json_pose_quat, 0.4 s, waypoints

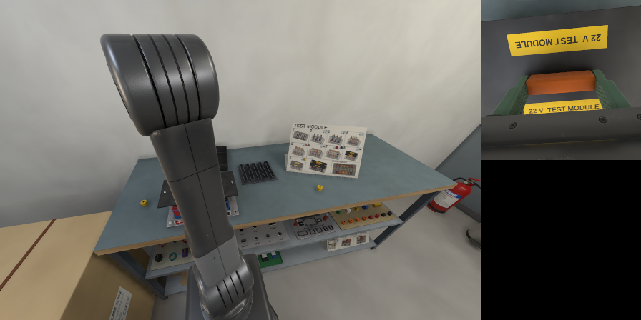R 433 71 162, 14 0 -99, 0 -100 0, 80. Base. Head -11 38. Camera -84 -16 684, 77 -15 -62, -19 -98 0
{"arm": {"position": [0.433, 0.071, 0.162], "rotation": [0.000, -0.997, -0.002, -0.071], "gripper": 0.080}, "base": [0.000, 0.000, 0.000], "head": [-0.192, 0.662]}

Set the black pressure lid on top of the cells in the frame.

{"arm": {"position": [0.434, 0.070, 0.153], "rotation": [0.002, -0.998, -0.001, -0.068], "gripper": 0.070}, "head": [-0.181, 0.662]}
